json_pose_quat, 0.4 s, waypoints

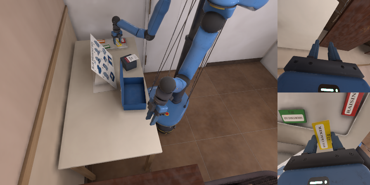R 350 -529 76, 3 -3 -100, -100 -9 -3, 47. L 540 430 272, 41 19 -89, -2 98 20, 32. Base. Camera 776 711 1002, -29 -52 -80, -89 46 3
{"right": {"position": [0.350, -0.529, 0.076], "rotation": [0.000, -0.739, 0.673, -0.022], "gripper": 0.047}, "left": {"position": [0.540, 0.430, 0.272], "rotation": [0.212, 0.014, 0.972, 0.102], "gripper": 0.032}, "base": [0.000, 0.000, 0.000]}

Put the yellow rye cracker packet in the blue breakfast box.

{"right": {"position": [0.364, -0.389, 0.118], "rotation": [0.007, -0.813, 0.578, -0.065], "gripper": 0.045}, "left": {"position": [0.540, 0.431, 0.272]}}
